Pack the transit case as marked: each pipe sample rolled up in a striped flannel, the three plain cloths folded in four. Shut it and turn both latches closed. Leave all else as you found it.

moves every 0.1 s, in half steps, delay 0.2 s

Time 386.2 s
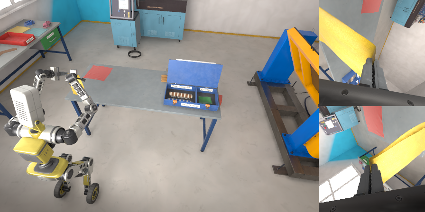C547 R317741570477549584491585448002e362773498 L295741573551549571510415552002e232774518

hold
L498500499
hold
hold
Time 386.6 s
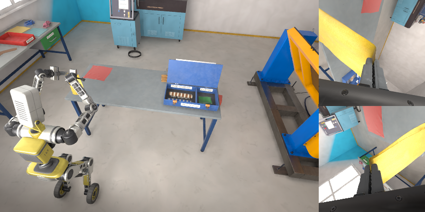C547 R318740570477549584491585448002e362773498 L296740573551549571510415552002e233774518

hold
hold
hold
hold
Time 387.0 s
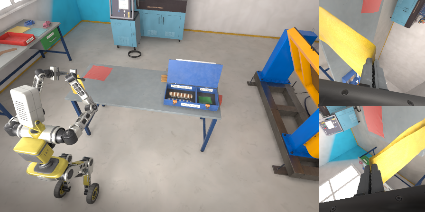C547 R318740570477549584491585448002e362773498 L296741573551549571510415552002e233774518

hold
hold
B501500496
B502500490
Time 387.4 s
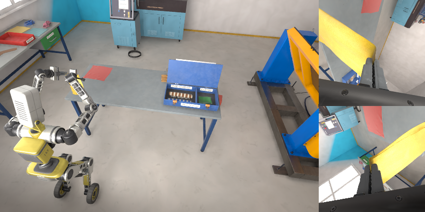C547 R318741570477549584491585448002e362773498 L296741573551549571510415552002e233774518

B503500483
B503500476
R503500500 L502500501 B504500469
B505500463
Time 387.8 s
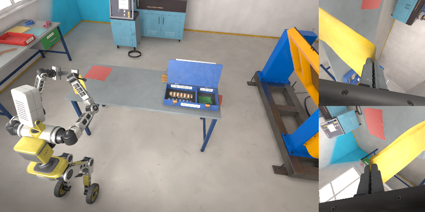C547 R325741569481549585488585448002e366773495 L303741574554549568512415552002e237774521

L503500500 B506500457
B507499452
R501500498 B508499447
B508500442
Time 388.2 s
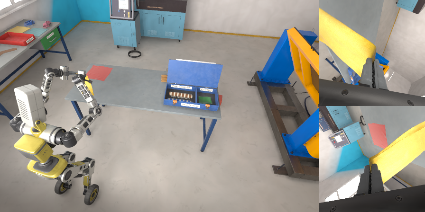C547 R344741565493549587482585450002e375773487 L323741573562549561519415550002e252774529

B509500436
R501500498 B510499432
L503500500 B510499429
B510499426
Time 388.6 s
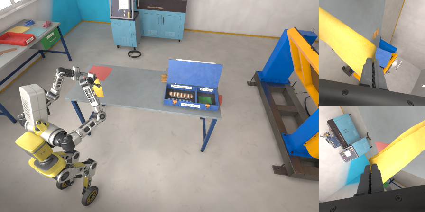C547 R372741555509549587472585455002e387773472 L353741567573549547528415545002e274774537

B511499423
B511499420
B511500419
B512500418
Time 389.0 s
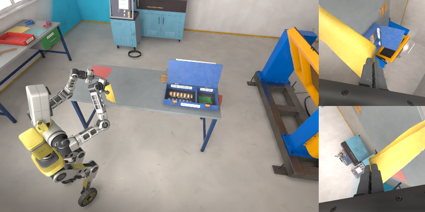C547 R403741535530549582462585463002e397773451 L387741551582549529538415537002e303774541

B512499417
B512499417
B511499418
B511499419
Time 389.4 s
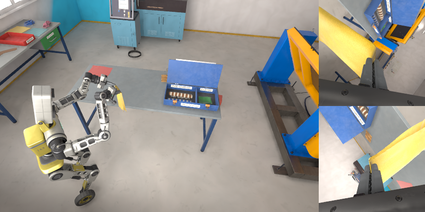C547 R429741507549549572454585473002e402773427 L418741526587549507546415527002e334774538

B511499421
B511499423
B511499426
B510500429
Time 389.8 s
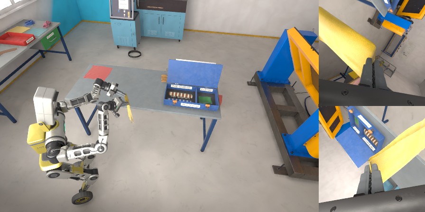C547 R446741474565549558449585485002e401773403 L440741495586549486551415514002e362774527

B509500433
B509499437
B509499441
R500500500 B508500446
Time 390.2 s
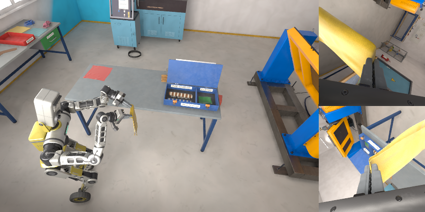C547 R455741443576549543447585496002e396773383 L453741466581549468553415503002e384774513

L499500502 B506500452
B506500458
L499500502 B505500464
R502500501 L500500503 B504500470
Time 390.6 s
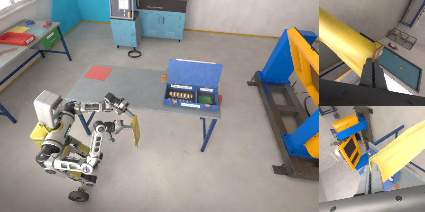C547 R456741420582549531447585504002e389773370 L458741443575549456553415495002e397774500

B503500477
B503500483
R500500503 L500500503 B502500490
hold
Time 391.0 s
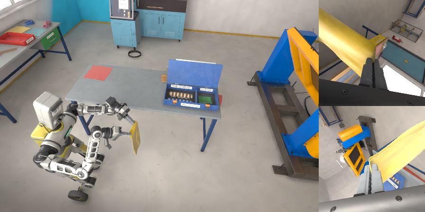C547 R456740409584549524448585508002e385773364 L460741431572549451552415491002e403774493

B502500500
R500500500 B506500500
B512500500
B517500500
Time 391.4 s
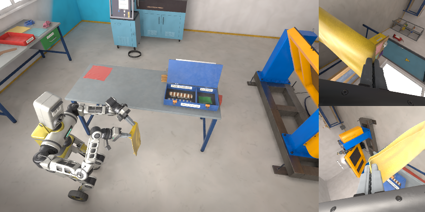C547 R457740408584549524448585509002e386773363 L461740431571549450552415491002e405774493

B521500500
B525500500
B529500500
B533500500
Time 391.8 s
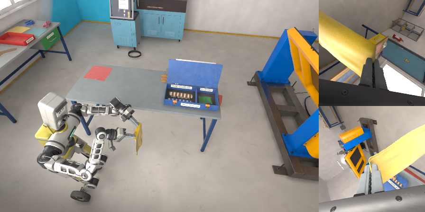C547 R466740407584549524448585509002e395773362 L470740429571549450552415491002e413774492

B537500500
B541500501
B544500501
B548500500
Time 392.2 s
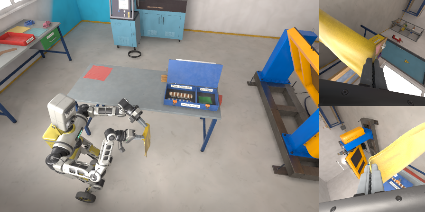C547 R482741405584549524448585509002e411773360 L486740427571549450552415491002e429774489

B551500500
B555500501
B558500501
B560500500
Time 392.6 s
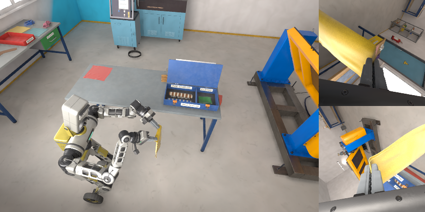C547 R505741402584549524448585509002e434773357 L508740424571549450552415491002e452774486

B562500500
B565500501
B567500501
B569500501
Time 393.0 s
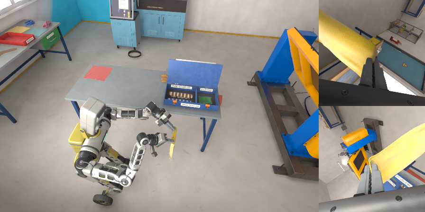C547 R532740398584549524448585509002e461773353 L536740420571549450552415491002e479774482

B570500500
B572500500
B573500501
B573500501
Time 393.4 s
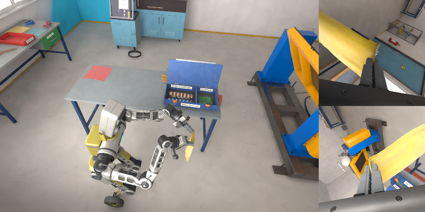C547 R563741394584549524448585508002e492773349 L567740416572549450552415491002e510774478

B573500501
B574500501
B574500501
B573500500
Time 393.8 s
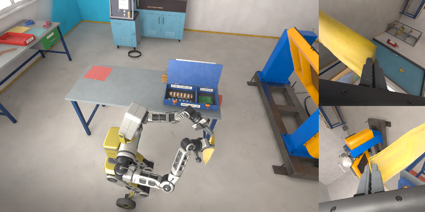C547 R596741390584549524448585508002e525773344 L599740412572549451552415491002e542774474

B572500500
B571500501
B570500501
B569500501
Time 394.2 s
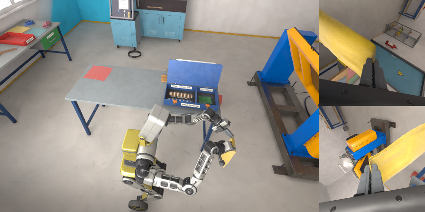C547 R628741386584549525448585508002e557773340 L631741408572549451553415492002e574774470

B567500500
B565500500
B563500501
B560500501
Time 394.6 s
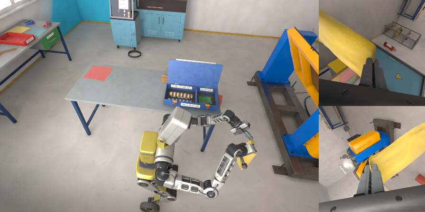C547 R658741382584549525448585508002e587773336 L661741404572549451553415492002e604774466

B557500501
B555500500
B552500500
B548500500
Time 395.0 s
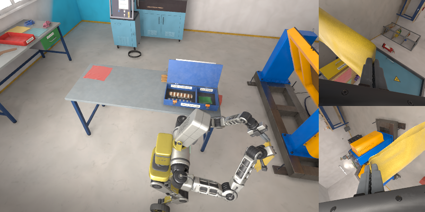C547 R684741379583549525448585508002e613773333 L687741401572549451553415492002e629774463

B544500501
B540500501
B537500500
B533500500
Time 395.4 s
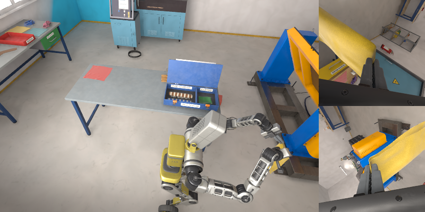C547 R704741377583549525448585508002e633773330 L707741399572549451553415492002e649774460

B529500500
B524500500
B520500500
B516500501
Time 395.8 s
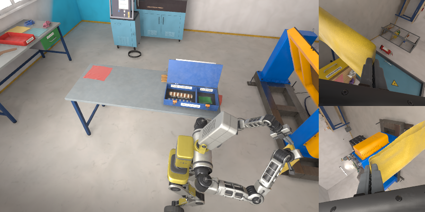C547 R717741375583549525448585508002e646773329 L720741397572549451553415492002e662774458

B511500500
B506500500
hold
B501500504
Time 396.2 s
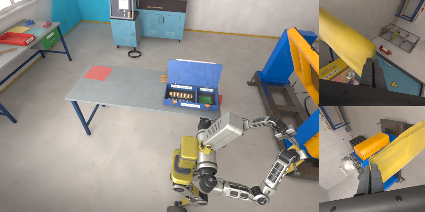C547 R722741374583549525448585508002e651773328 L725741396572549451553415492002e667774458

B502500511
B503500518
B504500524
R500500503 L500500503 B506500531
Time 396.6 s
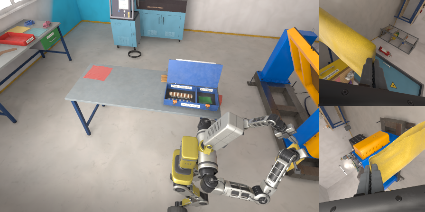C547 R723741379583549528447585506002e654773330 L726741401574549454553415494002e666774461

B507500538
B507501544
B508501549
L499500502500498500500 B509500555
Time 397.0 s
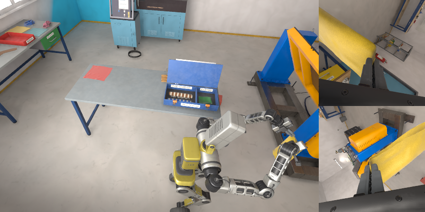C547 R728741396579549537447585500002e664773340 L728741418578549462553415499002e662774471

B510500560
R500500500 B511501564
B512501568
L500500503 B512501573
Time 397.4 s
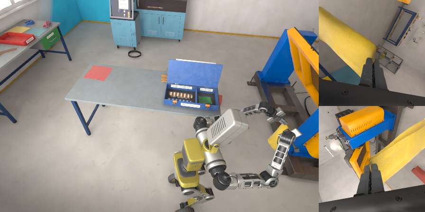C547 R731741424571549550448585491002e679773358 L727741446584549478552415510002e652774486

R500500500 B512501576
R499500502500498500500 B512501578
B513501580
B514501581
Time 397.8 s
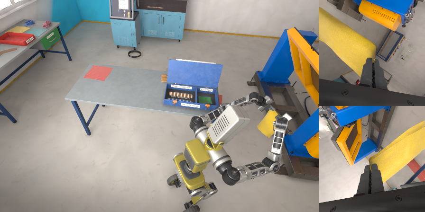C547 R727741460557549566451585479002e692773383 L718741480587549498549415521002e636774502

L499500502 B514501582
B513501583
B513501583
B514501581
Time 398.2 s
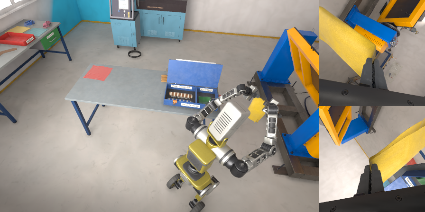C547 R714741497538549578458585467002e699773414 L699741515585549520542415533002e615774514

B513501579
B513501578
L498498499 B512501575
B512500572
